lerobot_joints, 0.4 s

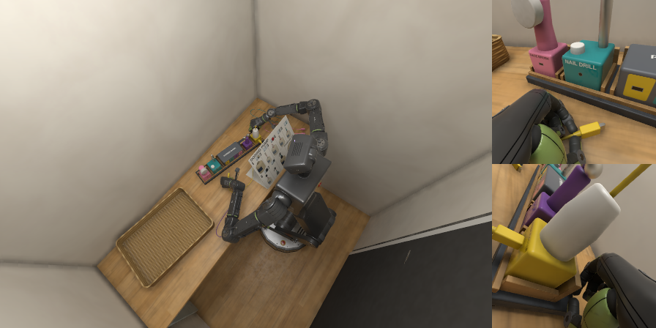R joints 82 59 -108 83 138 -25 -71, 557 -270 25, 23 13 -96, 54 81 23, 0, tips 17 37 107, 19 57 108, 7 43 75, -10 40 66, -21 39 59. L joints 34 47 -64 119 6 -69 113, 478 146 -3, 30 -44 -85, -85 -53 -3, 0, tips 17 -34 106, 19 -53 108, 7 -44 73, -10 -40 65, -21 -39 59. Torso joints 446. Base. Camera -87 500 1449, 32 -32 -89, -79 -61 -7
{"right_j1.pos": 82.3, "right_j2.pos": 59.1, "right_j3.pos": -107.8, "right_j4.pos": 83.3, "right_j5.pos": 137.7, "right_j6.pos": -24.7, "right_j7.pos": -70.8, "right_grip.pos": 0, "right_thumb_x.pos": 17.2, "right_thumb_y.pos": 37.4, "right_thumb_z.pos": 106.6, "right_index_x.pos": 18.7, "right_index_y.pos": 56.7, "right_index_z.pos": 107.7, "right_middle_x.pos": 6.6, "right_middle_y.pos": 43.2, "right_middle_z.pos": 74.6, "right_ring_x.pos": -9.5, "right_ring_y.pos": 39.9, "right_ring_z.pos": 66.4, "right_little_x.pos": -21.4, "right_little_y.pos": 39.1, "right_little_z.pos": 59.4, "left_j1.pos": 34.2, "left_j2.pos": 47.4, "left_j3.pos": -63.7, "left_j4.pos": 119.3, "left_j5.pos": 6.3, "left_j6.pos": -68.9, "left_j7.pos": 113.5, "left_grip.pos": 0, "left_thumb_x.pos": 17.5, "left_thumb_y.pos": -34.3, "left_thumb_z.pos": 106.1, "left_index_x.pos": 19.0, "left_index_y.pos": -52.6, "left_index_z.pos": 107.8, "left_middle_x.pos": 6.7, "left_middle_y.pos": -44.1, "left_middle_z.pos": 73.4, "left_ring_x.pos": -10.1, "left_ring_y.pos": -40.0, "left_ring_z.pos": 65.4, "left_little_x.pos": -21.3, "left_little_y.pos": -39.3, "left_little_z.pos": 59.1, "t1.pos": 446.4, "forward.pos": 0.0, "left.pos": 0.0, "turn_left.pos": 0.0}

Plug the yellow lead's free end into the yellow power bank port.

{"right_j1.pos": 82.3, "right_j2.pos": 59.2, "right_j3.pos": -107.8, "right_j4.pos": 83.3, "right_j5.pos": 137.7, "right_j6.pos": -24.7, "right_j7.pos": -70.8, "right_grip.pos": 0, "right_thumb_x.pos": 17.1, "right_thumb_y.pos": 37.3, "right_thumb_z.pos": 106.6, "right_index_x.pos": 18.6, "right_index_y.pos": 56.8, "right_index_z.pos": 107.8, "right_middle_x.pos": 6.6, "right_middle_y.pos": 43.2, "right_middle_z.pos": 74.7, "right_ring_x.pos": -9.5, "right_ring_y.pos": 39.9, "right_ring_z.pos": 66.5, "right_little_x.pos": -21.4, "right_little_y.pos": 39.2, "right_little_z.pos": 59.2, "left_j1.pos": 34.1, "left_j2.pos": 47.4, "left_j3.pos": -63.7, "left_j4.pos": 119.3, "left_j5.pos": 6.1, "left_j6.pos": -68.8, "left_j7.pos": 113.6, "left_grip.pos": 0, "left_thumb_x.pos": 17.9, "left_thumb_y.pos": -40.2, "left_thumb_z.pos": 103.6, "left_index_x.pos": 20.0, "left_index_y.pos": -47.5, "left_index_z.pos": 105.0, "left_middle_x.pos": 6.8, "left_middle_y.pos": -44.1, "left_middle_z.pos": 69.3, "left_ring_x.pos": -10.1, "left_ring_y.pos": -40.4, "left_ring_z.pos": 61.7, "left_little_x.pos": -21.4, "left_little_y.pos": -39.9, "left_little_z.pos": 55.3, "t1.pos": 446.4, "forward.pos": 0.1, "left.pos": -0.1, "turn_left.pos": 0.0}
